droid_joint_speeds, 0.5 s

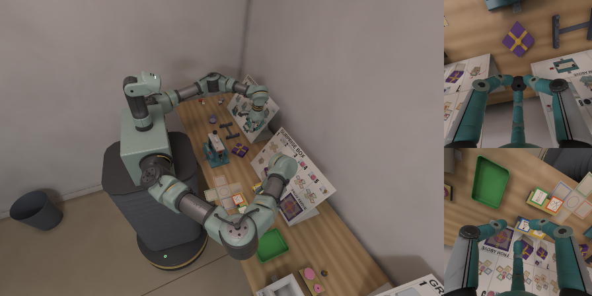R joints 119 58 -112 105 -110 108 100, 463 -339 220, 0 0 -100, 0 100 0, 44, tips 0 -30 146, 26 15 147, -26 15 147. L joints 97 20 -88 74 -125 118 126, 585 110 194, 1 1 -100, -36 93 0, 19, tips 0 19 145, 15 -8 145, -15 -8 145. Torso joints 387. Base. Camera 122 -667 1008, 22 63 -75, 96 -29 4

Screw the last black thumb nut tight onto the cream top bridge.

[0.00, 0.00, 0.00, 0.00, 0.00, 0.00, 0.00, 0.69, 0.000, 0.000, 0.000, 0.000, 0.000, 0.000, 0.000, 0.000, 0.000, 0.02, 0.14, 0.12, 0.98, 0.02, 0.09, 0.39, 0.87, 0.000, 0.000, 0.000, 0.000, 0.000, 0.000, 0.000, 0.000, 0.000, 0.000, 0.000, 0.000, 0.000]
